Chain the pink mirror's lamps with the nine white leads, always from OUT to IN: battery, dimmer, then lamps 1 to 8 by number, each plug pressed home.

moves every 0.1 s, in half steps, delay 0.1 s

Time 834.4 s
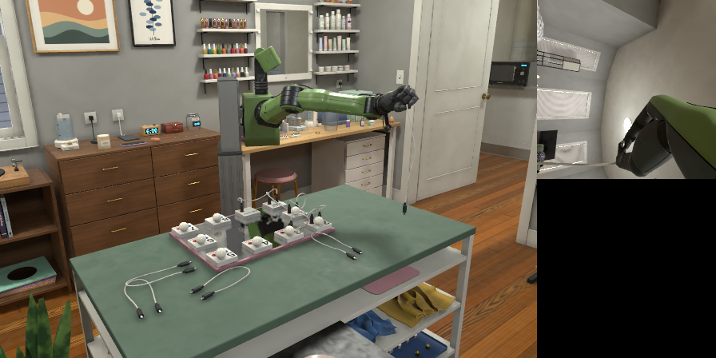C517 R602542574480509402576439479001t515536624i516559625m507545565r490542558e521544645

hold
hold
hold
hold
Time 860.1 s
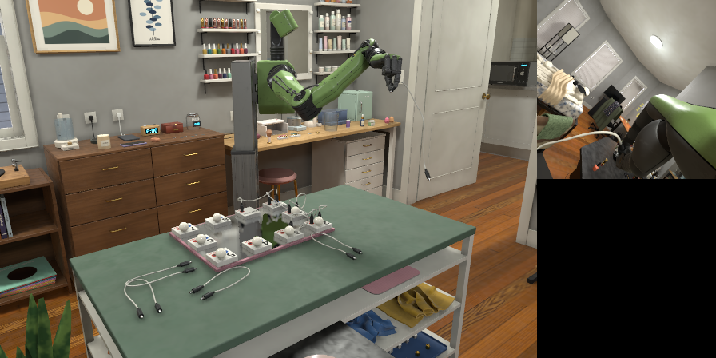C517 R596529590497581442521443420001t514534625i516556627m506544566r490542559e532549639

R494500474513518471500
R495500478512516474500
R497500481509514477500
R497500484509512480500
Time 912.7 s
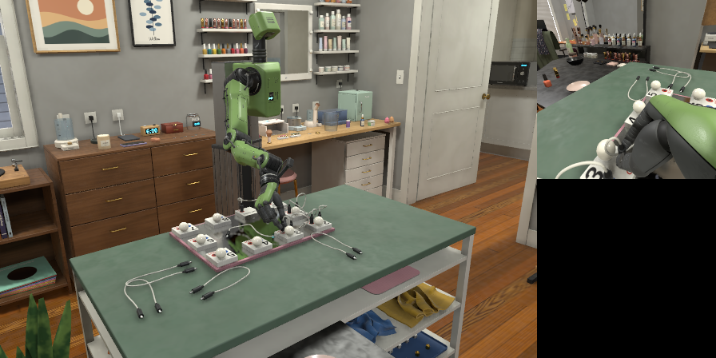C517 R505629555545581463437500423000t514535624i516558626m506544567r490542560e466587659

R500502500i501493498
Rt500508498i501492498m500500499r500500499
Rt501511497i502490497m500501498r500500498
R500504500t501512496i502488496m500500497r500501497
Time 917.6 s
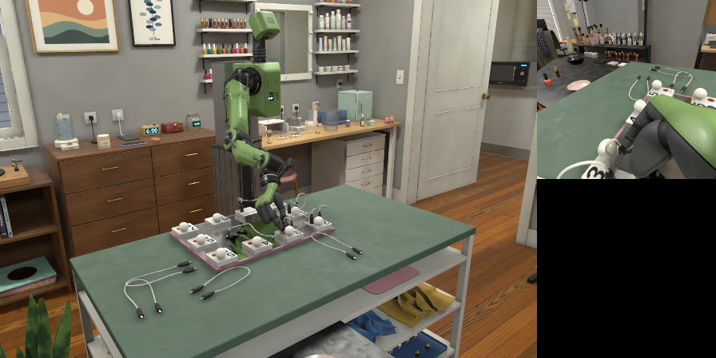C517 R506629555545581463437500422002t515534624i516558626m507543574r490540566e467587659

Rt502520493i503482492
Rt502519493m500500497r500500497
Rm500500497r500500497
Rm500500497
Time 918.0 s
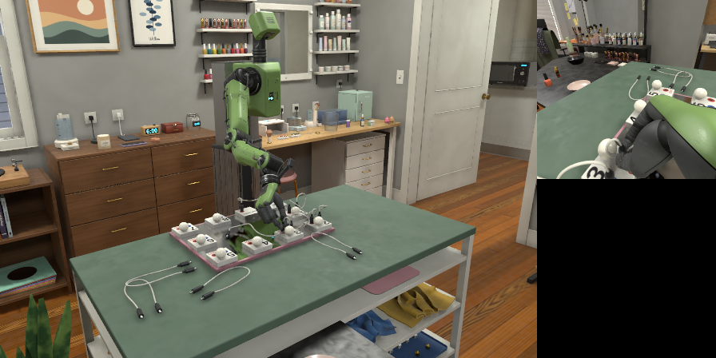C517 R506629555545581464437500422000t515536624i516557625m507543571r490540563e467587659

Rm500500497r500500497
R500500500
R500502500m500500497r500501497
hold
R500504500m500500497r500501498
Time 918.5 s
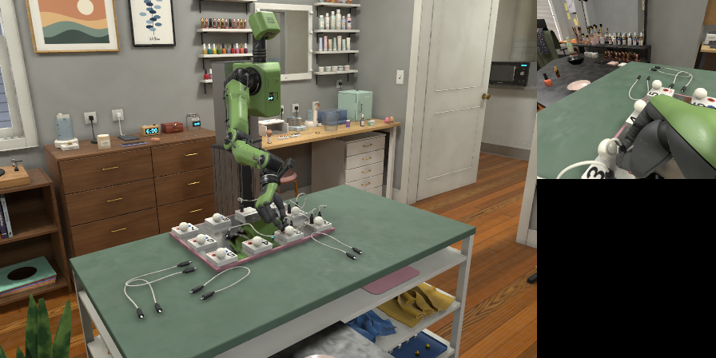C517 R506629555545581463437500422000t515536624i516557625m507544567r490541559e467587659

R500506500500498500500
Rm500501498r499501499
hold
R500506500
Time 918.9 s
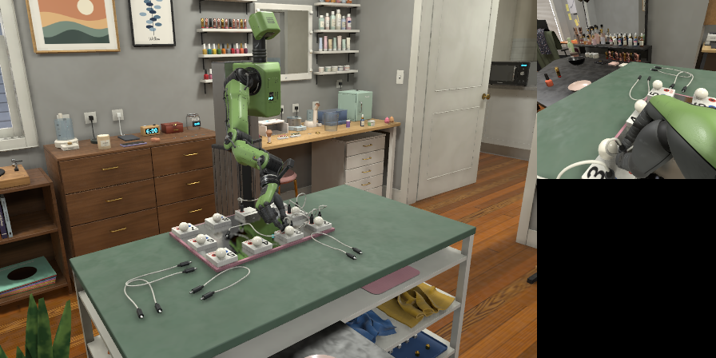C517 R506629555546581463438500422000t515536624i516557625m507544564r490542557e467587659

hold
hold
R498508501t502520492i504480491r500501499
R497510503t502521492i504479491
R497512503
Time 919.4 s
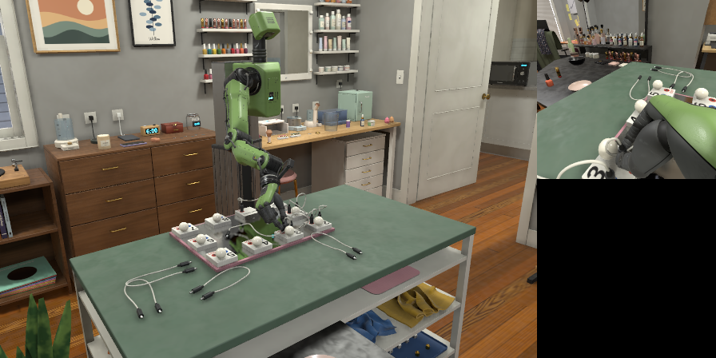C517 R506629555546581463438500422000t516536624i516557625m507545563r489543556e467587659

R497514503
hold
hold
hold
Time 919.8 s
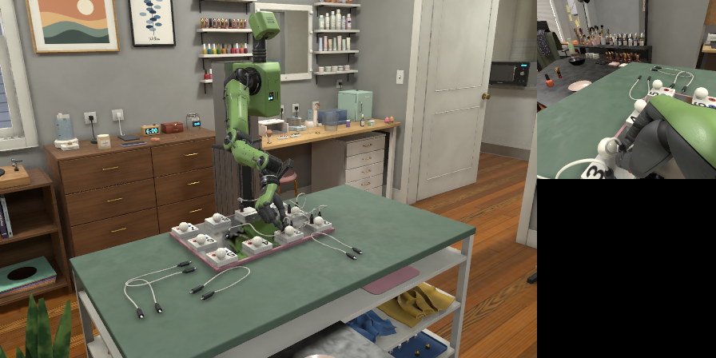C517 R506629555546581463438500422000t516536624i516557625m507545563r489543555e467587659

R497514503t502523490i505477489
R497516503t502524490i505476489
R496518501
R497520503
R497520503
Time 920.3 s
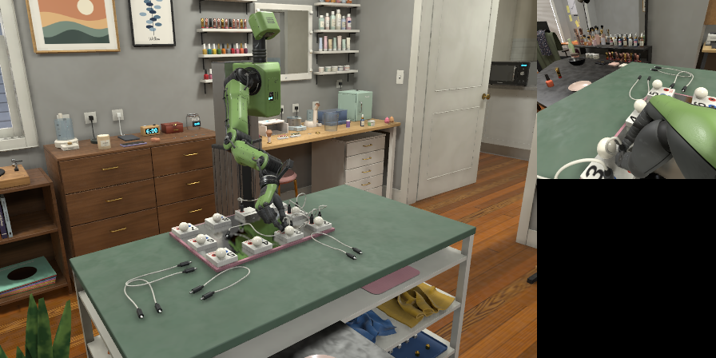C517 R506630555546581463438499422000t517536624i516557625m507545563r489543555e467587659

hold
hold
R497520503t501526488i505473487
R497522503t501527488
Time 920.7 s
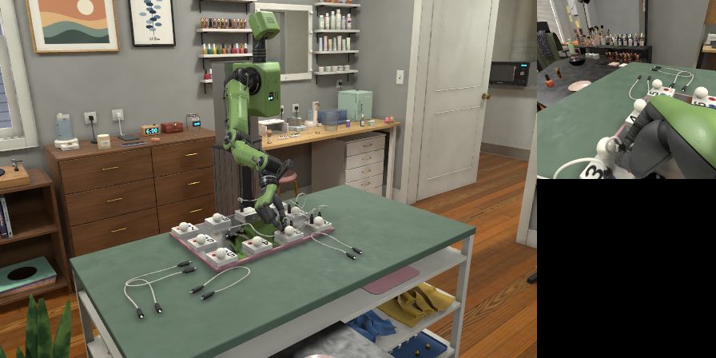C517 R506630555546580463438499422000t517536624i516557625m507545563r489543555e467587659

R497524503i506473486
R497526503i505472486
hold
hold
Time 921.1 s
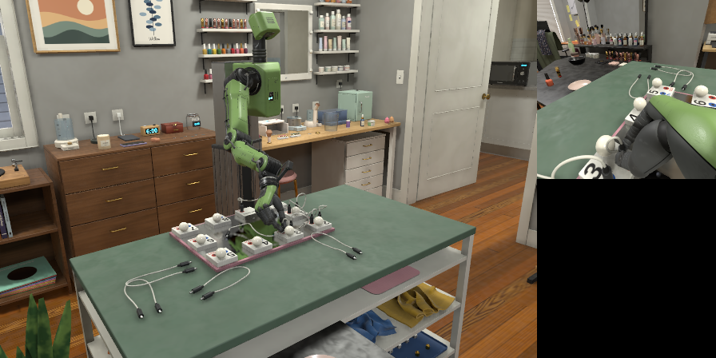C517 R505631555546581463438500422000t517537623i516557625m507545563r489543555e467587659

hold
R499510498
R500504497503500503500t500521492i504479491
R500504497t500507498i501493498
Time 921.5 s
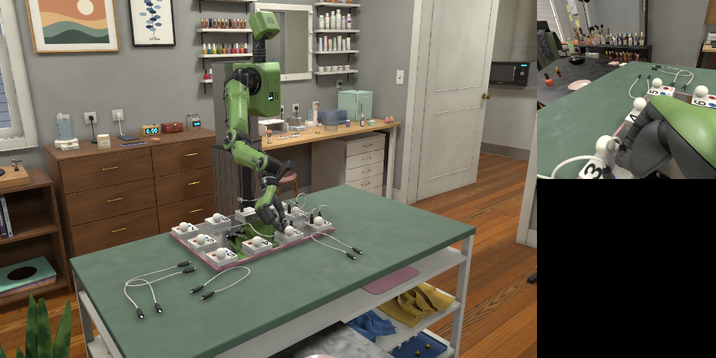C517 R505631555546581463438500422000t516536624i516557625m507545563r489543555e467587659

Rt501499500i500501500
Rt501498500i500502500
Rt501498500i500503500
Rt500497500i499504500
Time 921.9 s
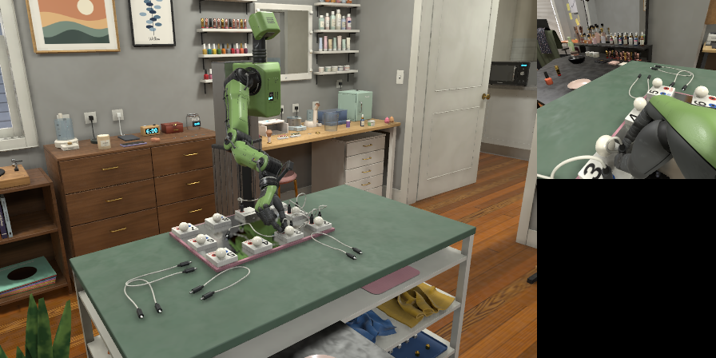C517 R505631555545581464438500421003t517533624i516559625m507545563r489543555e467587659

Rt499495500i499506500m500500502r500498504
Rt498495500m500499507r501497506
Rm500499505r501498508
Rt499499500
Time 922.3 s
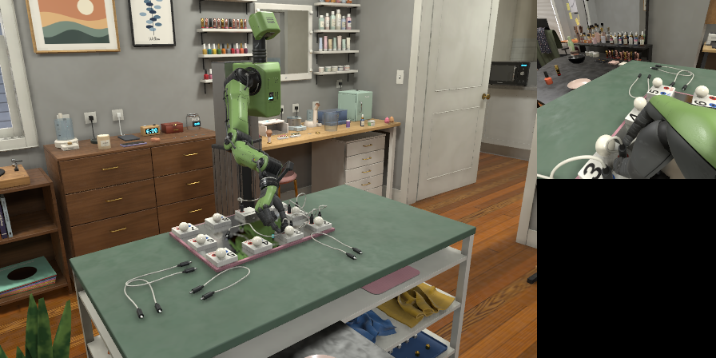C517 R505631555545581464438500421011t516528624i515565625m507544568r490541560e467587659

R500498500i500501500m499499504r500500504
R497488503
R491474508497502503500
R482460515495504504500m500500502r500500501
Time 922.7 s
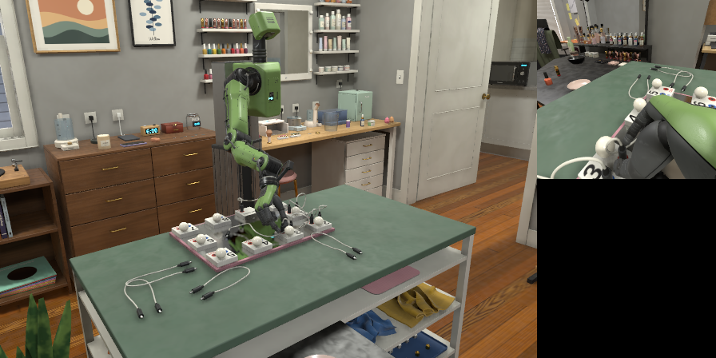C517 R505630555545582463438499422011t515528624i515566625m506542572r490540565e467587659

R475452520494504505500m500501502
R479458512490494513500
R486468501488482520500
R492478494486474524500
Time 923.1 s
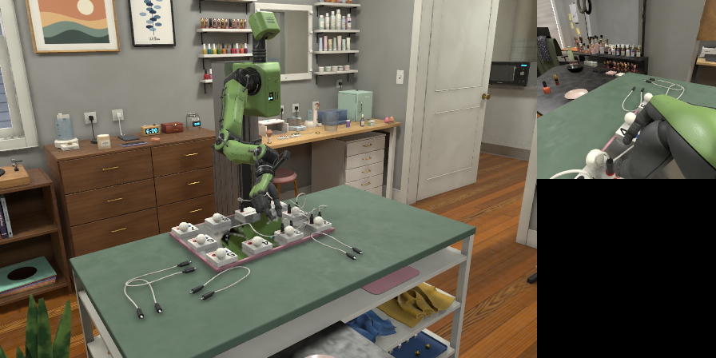C517 R500621558540582460440491421012t515528624i515566625m506543574r490540566e458589661

R494478492484474524500
R491476492484474524500
R489474493485474526500
R491476495485476526500
